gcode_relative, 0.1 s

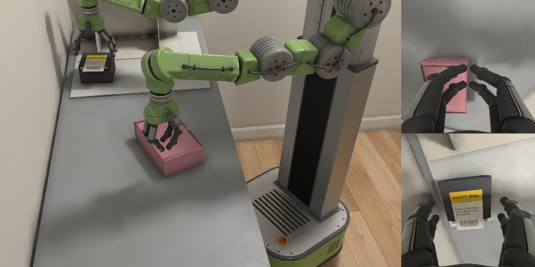R 541 -575 125, 0 -2 -100, -79 62 -2, 123, tips 18 -70 148, 18 69 148, -18 69 148, -18 -69 148. L 622 33 135, 3 -1 -100, 100 -9 3, 5, tips 18 11 146, 18 -10 147, -18 -10 146, -18 10 146. Base. Camera 1112 910 987, -45 -63 -63, -82 58 0

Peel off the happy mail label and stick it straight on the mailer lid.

T1 G91 G1 X1.2 Y2.6 Z0.9 A-0.6 B-0.2 C-3.5 S111.6
T1 M100 (thumb) 0.0 7.6 2.5
T1 M100 (index) 0.0 -12.8 3.7
T1 M100 (middle) 0.0 -12.7 3.7
T1 M100 (ring) 0.0 13.7 3.6
